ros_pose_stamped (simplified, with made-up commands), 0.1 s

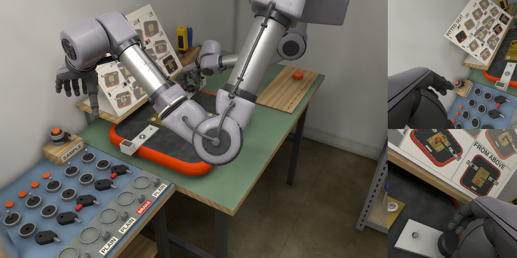R 420 -301 77, -1 0 -100, 89 -46 -1, 46, tips 15 16 124, 23 77 125, 5 78 126, -11 40 66, -27 38 60. L 475 325 404, 6 6 -100, -74 67 0, 96, tips 15 12 123, 26 -105 124, 5 -106 125, -16 -106 122, -40 -102 103. Base. Camera -11 948 893, 25 -74 -62, -95 -30 -3
right_pose: {position: {x: 0.4200, y: -0.3008, z: 0.0775}, orientation: {x: -0.856, y: -0.517, z: 0.007, w: 0.002}}
right_gripper: {position: 0.0461}
right_thumb: {thumb_x: 0.0149, thumb_y: 0.0164, thumb_z: 0.1244}
right_index: {index_x: 0.0232, index_y: 0.0773, index_z: 0.1253}
right_middle: {middle_x: 0.0050, middle_y: 0.0776, middle_z: 0.1256}
right_ring: {ring_x: -0.0113, ring_y: 0.0405, ring_z: 0.0658}
right_little: {little_x: -0.0270, little_y: 0.0376, little_z: 0.0596}
left_pose: {position: {x: 0.4747, y: 0.3246, z: 0.4045}, orientation: {x: -0.407, y: 0.913, z: 0.017, w: 0.039}}
left_gripper: {position: 0.0960}
left_thumb: {thumb_x: 0.0151, thumb_y: 0.0120, thumb_z: 0.1231}
left_index: {index_x: 0.0259, index_y: -0.1055, index_z: 0.1244}
left_middle: {middle_x: 0.0050, middle_y: -0.1062, middle_z: 0.1253}
left_ring: {ring_x: -0.0161, ring_y: -0.1063, ring_z: 0.1217}
left_little: {little_x: -0.0397, little_y: -0.1021, little_z: 0.1032}
base: {forward: 0.0000, left: 0.0000, turn_left: 0.000}

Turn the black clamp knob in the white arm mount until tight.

right_pose: {position: {x: 0.4203, y: -0.3017, z: 0.0785}, orientation: {x: -0.730, y: -0.684, z: 0.001, w: 0.003}}
right_gripper: {position: 0.0459}
right_thumb: {thumb_x: 0.0150, thumb_y: 0.0159, thumb_z: 0.1244}
right_index: {index_x: 0.0233, index_y: 0.0767, index_z: 0.1253}
right_middle: {middle_x: 0.0050, middle_y: 0.0778, middle_z: 0.1256}
right_ring: {ring_x: -0.0115, ring_y: 0.0404, ring_z: 0.0654}
right_little: {little_x: -0.0271, little_y: 0.0377, little_z: 0.0591}
left_pose: {position: {x: 0.4748, y: 0.3246, z: 0.4046}, orientation: {x: -0.407, y: 0.913, z: 0.018, w: 0.040}}
left_thumb: {thumb_x: 0.0150, thumb_y: 0.0119, thumb_z: 0.1231}
left_index: {index_x: 0.0259, index_y: -0.1054, index_z: 0.1244}
left_little: {little_x: -0.0397, little_y: -0.1020, little_z: 0.1032}
base: {forward: -0.0001, left: 0.0000, turn_left: 0.000}
